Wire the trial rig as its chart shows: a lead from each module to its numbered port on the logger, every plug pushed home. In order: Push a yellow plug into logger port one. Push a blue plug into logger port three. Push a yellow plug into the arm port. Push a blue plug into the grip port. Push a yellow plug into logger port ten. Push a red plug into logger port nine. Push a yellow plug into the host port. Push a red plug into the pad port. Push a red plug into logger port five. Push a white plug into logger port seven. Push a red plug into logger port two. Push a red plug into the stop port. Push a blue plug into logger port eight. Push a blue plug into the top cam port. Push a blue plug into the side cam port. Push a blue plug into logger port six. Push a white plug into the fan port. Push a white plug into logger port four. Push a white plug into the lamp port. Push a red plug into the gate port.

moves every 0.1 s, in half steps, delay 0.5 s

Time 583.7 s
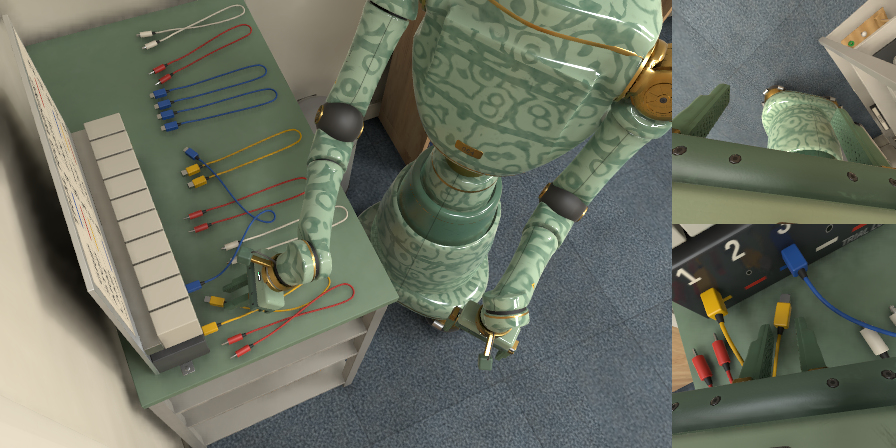C563 R467795352430571492491502600025e521749427 L595815338500600500414499551110e636769398

R486512501
R493510502500500500500
R497502500
hold
hold
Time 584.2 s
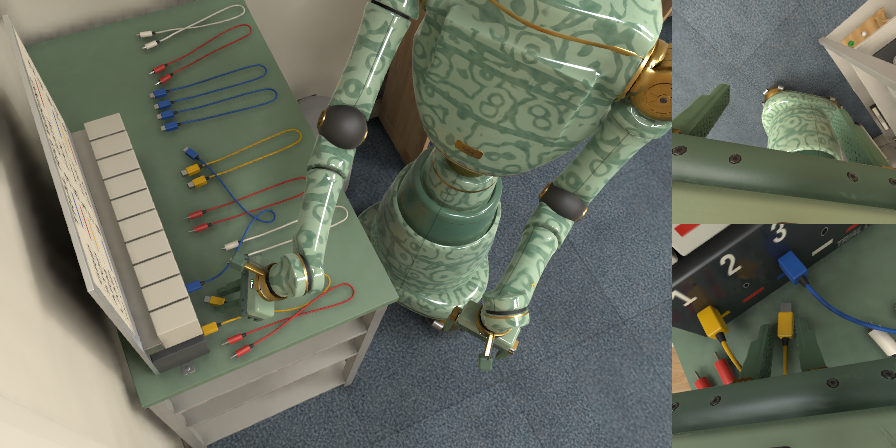C563 R463796351429571499500502600025e521742420 L595815338500600500414499551110e636769398

R502500501500500500475
hold
hold
hold
hold
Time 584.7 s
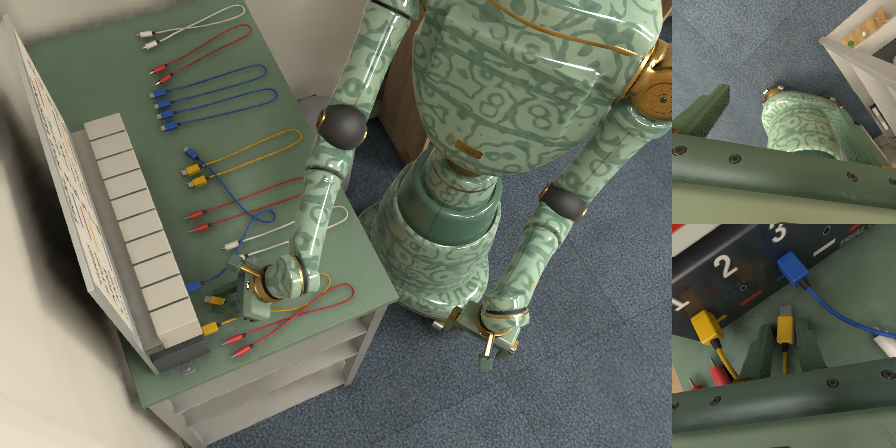C563 R462798351429571499500502600025e521741419 L595815338500600500414499551110e636769398

hold
R513482500
R524462502
R520448504500496500500
R506442508500490500500
R493436515500480500500
R485432521502474501500
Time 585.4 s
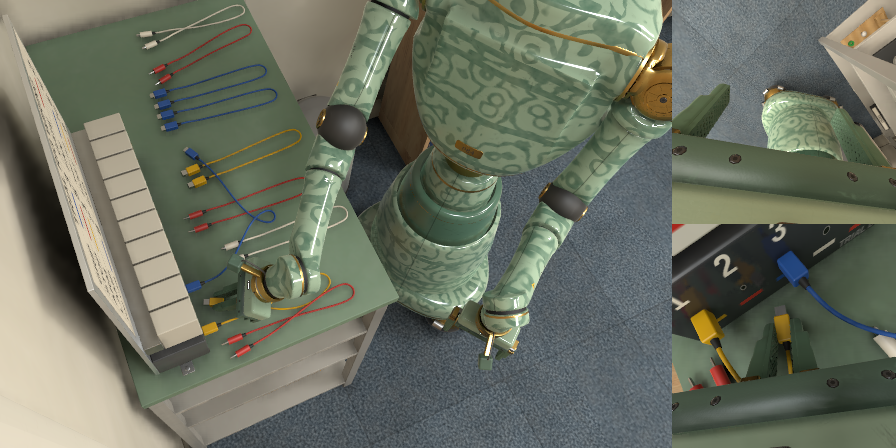C563 R463797351429571499500502600015e521742420 L595815338500600500414499551110e636769398

R481436526502468501500e466526558
R481442526502466501500e461518558
R479450524502468501500
R482456521502472501500
R487468512500480500500
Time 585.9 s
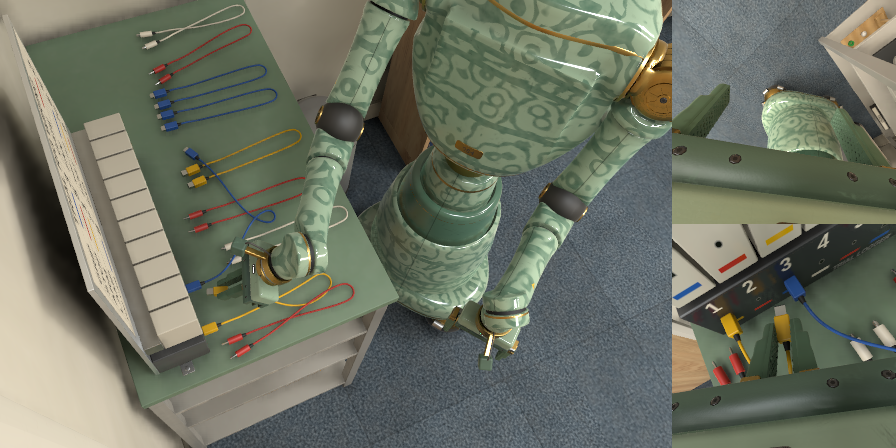C563 R464781354430571489487503599015e520751430 L595815338499600500414499551110e636769398

R489482507500488500500
R486492498
R483494496
R487496497
hold
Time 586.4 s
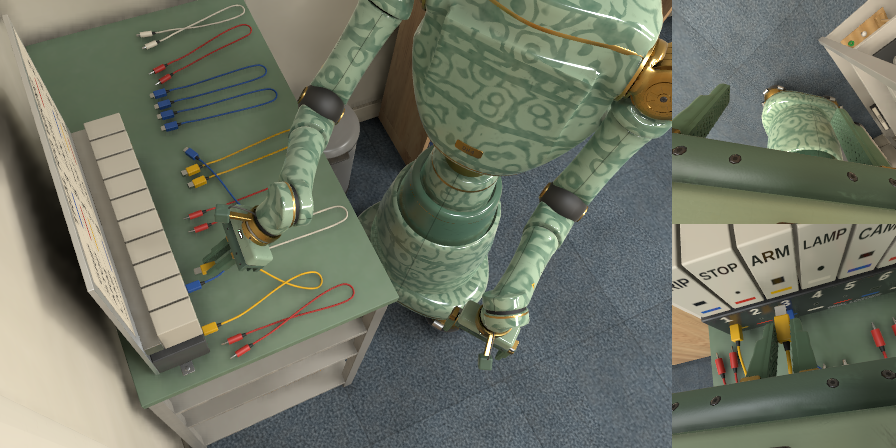C563 R460768359435570471460502592015e511754442 L595815338500600500414499551110e636769398

R500500500
hold
R500498500499500502500
R497498497
R493500496499500504500
